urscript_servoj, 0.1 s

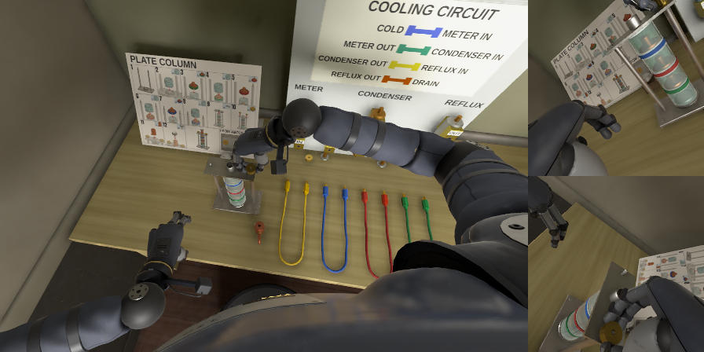R joints 42 43 -60 116 56 -62 3, 449 -75 220, 0 0 -100, 51 86 0, 18, tips 15 30 124, 25 62 125, 6 62 125, -10 42 57, -22 41 51. L joints 21 53 -88 128 -36 -67 91, 349 133 121, 33 -7 -94, -92 19 -34, 68, tips 15 -5 125, 23 -88 125, 6 -88 125, -10 -40 66, -21 -39 60. Torso joints 858. Base. Head -15 60. Camera 115 -18 753, 49 -13 -86, -27 -96 0
servoj([0.7401, 0.7444, -1.0475, 2.0333, 0.9716, -1.0822, 0.0543]) # right
rq_move(208) # right
set_thumb([0.015, 0.030, 0.124]) # right
set_index([0.025, 0.062, 0.125]) # right
set_middle([0.006, 0.062, 0.125]) # right
set_ring([-0.010, 0.042, 0.057]) # right
set_little([-0.022, 0.041, 0.051]) # right
servoj([0.3578, 0.9255, -1.5277, 2.2359, -0.6333, -1.1685, 1.5910]) # left
rq_move(74) # left
set_thumb([0.015, -0.005, 0.125]) # left
set_index([0.023, -0.088, 0.125]) # left
set_middle([0.006, -0.088, 0.125]) # left
set_ring([-0.010, -0.040, 0.066]) # left
set_little([-0.021, -0.039, 0.060]) # left
set_torso([0.858])
set_base([0.000, 0.000, 0.0000])
set_head([-0.2683, 1.0401])

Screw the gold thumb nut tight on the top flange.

servoj([0.6441, 0.6759, -1.0122, 2.1365, 0.5749, -1.2723, 0.5843]) # right
rq_move(248) # right
set_thumb([0.020, 0.060, 0.112]) # right
set_index([0.021, 0.046, 0.120]) # right
set_middle([0.005, 0.047, 0.118]) # right
set_ring([-0.011, 0.043, 0.056]) # right
set_little([-0.022, 0.042, 0.050]) # right
servoj([0.3577, 0.9264, -1.5276, 2.2357, -0.6339, -1.1680, 1.5918]) # left
set_little([-0.021, -0.039, 0.059]) # left
set_base([0.000, 0.000, -0.0005])
set_head([-0.2699, 1.0380])
